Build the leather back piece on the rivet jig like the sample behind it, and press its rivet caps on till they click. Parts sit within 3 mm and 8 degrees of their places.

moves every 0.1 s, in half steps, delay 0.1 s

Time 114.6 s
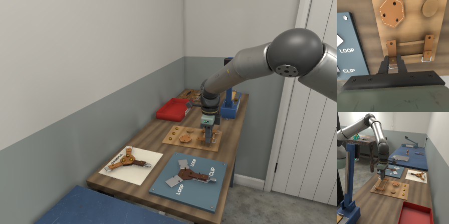C524 R536619440500600501540499592021e566519365

R469482454500550500500
R464488452500556500500
R462490450500556500500
R462492447500556500500
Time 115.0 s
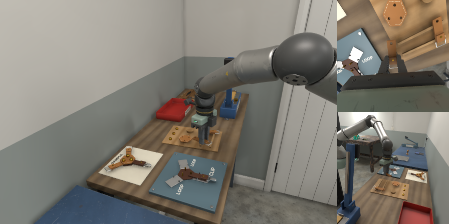C524 R529615430500600501571499571021e564521355

R464494449500556500500
R464496449499556499500
R462496450500558500500
R464498449500558500500
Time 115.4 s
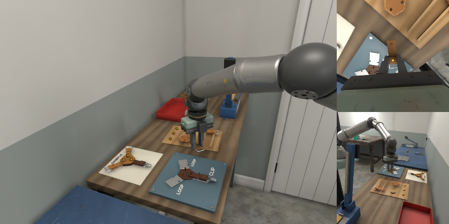C524 R521614418501600500594499535021e563524346

R464500449500556500500
R464500449500556500500
R464500449500558500500
R464502449499558501500
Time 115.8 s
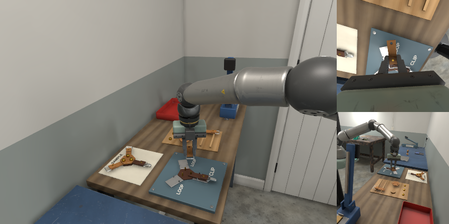C524 R513614407501600500600499492021e563529337

R464504449500558500500
R464502449500558500500e497528469
R464504449500556500500e497532469
R464508452500554500500
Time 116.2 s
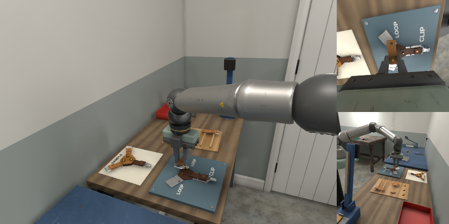C524 R505614396501600500587499450021e562534330

R467510454499550501500
R473514464499540501500
R482514476500530500500
R490514487500516500500
